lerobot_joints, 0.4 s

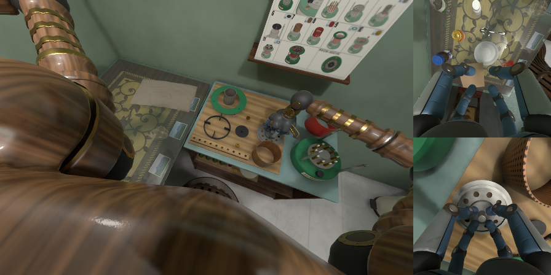R joints 51 74 -107 110 69 -81 -21, 599 -205 813, 0 0 -100, 10 100 0, 31, tips 0 -26 179, 25 0 178, 0 25 179, -25 0 178. L joints 45 99 72 115 -106 -103 -12, -7 733 1210, 0 0 -100, 88 -47 0, 50, tips 0 35 179, 35 0 178, 0 -35 178, -35 0 178. Torso joints 335. Base. Camera 92 24 1557, 39 16 -91, 37 -93 0
{"right_j1.pos": 51.4, "right_j2.pos": 74.1, "right_j3.pos": -106.5, "right_j4.pos": 110.4, "right_j5.pos": 68.9, "right_j6.pos": -80.7, "right_j7.pos": -21.3, "right_grip.pos": 16, "right_thumb_x.pos": 0.0, "right_thumb_y.pos": -25.6, "right_thumb_z.pos": 178.9, "right_index_x.pos": 25.3, "right_index_y.pos": 0.0, "right_index_z.pos": 178.5, "right_middle_x.pos": 0.1, "right_middle_y.pos": 25.2, "right_middle_z.pos": 179.0, "right_ring_x.pos": -25.3, "right_ring_y.pos": 0.0, "right_ring_z.pos": 178.4, "left_j1.pos": 45.4, "left_j2.pos": 98.7, "left_j3.pos": 71.6, "left_j4.pos": 115.3, "left_j5.pos": -105.9, "left_j6.pos": -102.8, "left_j7.pos": -11.6, "left_grip.pos": 26, "left_thumb_x.pos": 0.0, "left_thumb_y.pos": 35.2, "left_thumb_z.pos": 178.7, "left_index_x.pos": 34.5, "left_index_y.pos": 0.0, "left_index_z.pos": 178.5, "left_middle_x.pos": 0.0, "left_middle_y.pos": -34.5, "left_middle_z.pos": 178.5, "left_ring_x.pos": -34.5, "left_ring_y.pos": 0.0, "left_ring_z.pos": 178.5, "t1.pos": 334.5, "forward.pos": 0.0, "left.pos": 0.0, "turn_left.pos": 0.0}

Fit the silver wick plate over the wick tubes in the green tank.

{"right_j1.pos": 51.4, "right_j2.pos": 74.1, "right_j3.pos": -106.5, "right_j4.pos": 110.5, "right_j5.pos": 68.9, "right_j6.pos": -80.7, "right_j7.pos": -21.3, "right_grip.pos": 8, "right_thumb_x.pos": 0.0, "right_thumb_y.pos": -17.2, "right_thumb_z.pos": 179.0, "right_index_x.pos": 17.2, "right_index_y.pos": 0.0, "right_index_z.pos": 179.4, "right_middle_x.pos": 0.1, "right_middle_y.pos": 16.3, "right_middle_z.pos": 179.2, "right_ring_x.pos": -17.3, "right_ring_y.pos": 0.0, "right_ring_z.pos": 179.4, "left_j1.pos": 45.4, "left_j2.pos": 98.7, "left_j3.pos": 71.6, "left_j4.pos": 115.3, "left_j5.pos": -105.9, "left_j6.pos": -102.8, "left_j7.pos": -11.6, "left_grip.pos": 26, "left_thumb_x.pos": 0.0, "left_thumb_y.pos": 35.2, "left_thumb_z.pos": 178.7, "left_index_x.pos": 34.9, "left_index_y.pos": 0.0, "left_index_z.pos": 178.6, "left_middle_x.pos": 0.0, "left_middle_y.pos": -34.9, "left_middle_z.pos": 178.6, "left_ring_x.pos": -34.9, "left_ring_y.pos": 0.0, "left_ring_z.pos": 178.6, "t1.pos": 334.5, "forward.pos": 0.0, "left.pos": 0.0, "turn_left.pos": 0.0}
